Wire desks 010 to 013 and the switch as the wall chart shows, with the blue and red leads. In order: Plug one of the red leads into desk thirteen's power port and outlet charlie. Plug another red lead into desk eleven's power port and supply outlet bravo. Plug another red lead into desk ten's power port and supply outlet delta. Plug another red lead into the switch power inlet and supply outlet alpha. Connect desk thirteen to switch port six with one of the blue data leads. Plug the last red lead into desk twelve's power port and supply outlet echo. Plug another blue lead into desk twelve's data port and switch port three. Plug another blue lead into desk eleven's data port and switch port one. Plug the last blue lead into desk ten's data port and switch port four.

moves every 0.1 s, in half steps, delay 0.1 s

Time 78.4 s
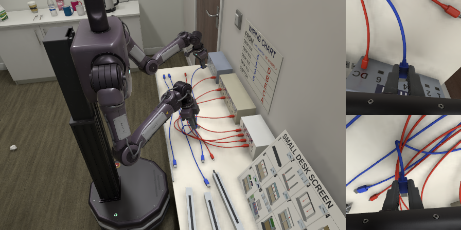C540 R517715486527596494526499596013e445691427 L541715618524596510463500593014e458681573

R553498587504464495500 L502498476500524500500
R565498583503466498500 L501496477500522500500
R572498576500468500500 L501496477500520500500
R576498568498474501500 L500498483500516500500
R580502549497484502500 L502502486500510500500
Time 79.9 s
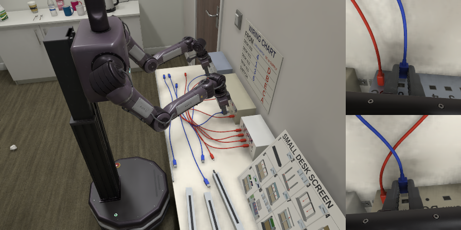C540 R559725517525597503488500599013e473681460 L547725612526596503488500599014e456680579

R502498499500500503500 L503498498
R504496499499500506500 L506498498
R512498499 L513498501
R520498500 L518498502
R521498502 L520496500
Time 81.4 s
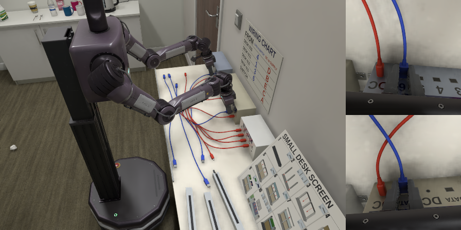C540 R565725518522597502488500599013e480675464 L554726613525597503488500599014e461675583

R528498502503500490500 L524498502501498492500
R526498501501500492500 L526498501501498492500
hold
hold
hold
R516498501502500496500 L518498502
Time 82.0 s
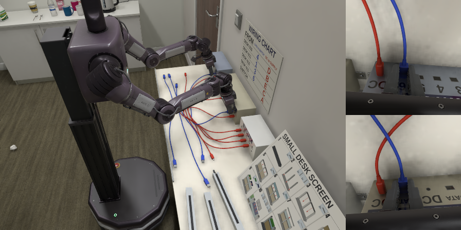C540 R566725518524597503488500599013e480674464 L554726613526597503489500599014e461674583

R507498500502500499500 L510498500501498494500
R500498497501500502500 L502498499500498497500
R496498498 L498498497500498500500
L498498497
R498498497 L498498497
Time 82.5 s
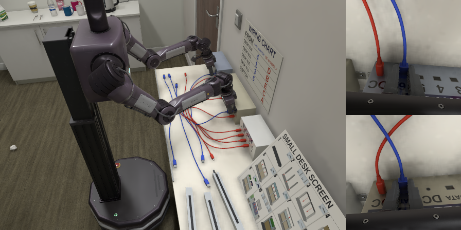C540 R566725518523597503488500599013e479675464 L554726613525597503488500599014e461676582

hold
hold
R499498496 L500498497
R500498497500500500511 L500498497500500500511
L502498499
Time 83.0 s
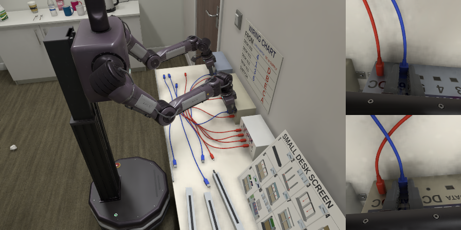C540 R566725518523597503487500599013e479676464 L554726613526597503488500599014e461676582

hold
hold
R498496497 L498496497
R492488496 L492486496
R485480496 L486476495
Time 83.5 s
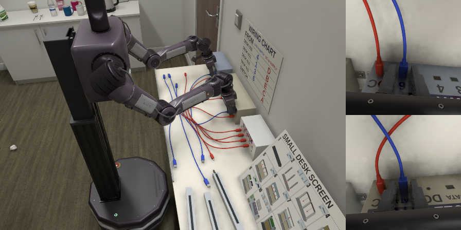C540 R566725518523597503488500599024e479676464 L554726613526597503488500599025e461675582

R475464493500502500500 L478460494
R467452489500504500500 L469448495500498500500
R470460480500510500500 L470460500500488500500
R475480466500518500497 L471478504500480500497
R479494454500526500500 L471490508501472502500
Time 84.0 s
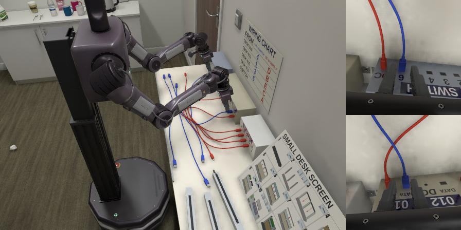C540 R560716514524597502494500600024e474680460 L548716613526597505482500598025e461679574

R477498445500532500500 L471496511500466500500
R476498443500534500500 L468498511500464500500
R476498443500534500500 L467498512500464500500
R477500440500534500500 L468496511500464500500
R477500440500534500500 L468496511500464500500
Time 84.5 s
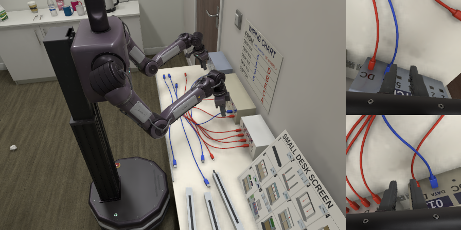C540 R554715499523597495524500597021e469685449 L540715616523597513451500587022e455683571

R478498442500534500500 L468498513502464499500
R476500443499534498500 L468498513502466496500
R476500443499534498500 L469498512502466496500
R477498440498534501500 L468498511500464497500
R477498440500534500500 L468498511500464500500
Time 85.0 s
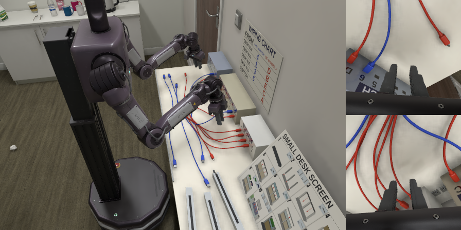C540 R547715484521597487555499584021e465687438 L531715620519596521424501565022e447687571

R478500442500534500500 L469498512500464500500
R478500442500532500500e484504472 L469498512500464500500
R476500443500532500500e483502473 L467498512498464501500
R475498442497534500500e488500469 L467498512497464502500
R477498440497534500500e488498469 L468498511497464502500
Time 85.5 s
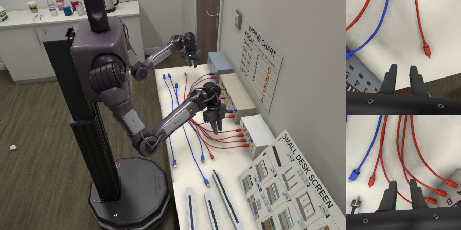C540 R541715468516597481579500562021e461687429 L523715624510596525406501535022e442688573

R476504443500534500500e486498471 L468504511500464503500
R476512443500534500500 L468508513501466502500
R477518445500532500500 L469518512500466500500
R479524451498528501500 L473524510500468500500
R484528465498522501500 L480526507500478500500
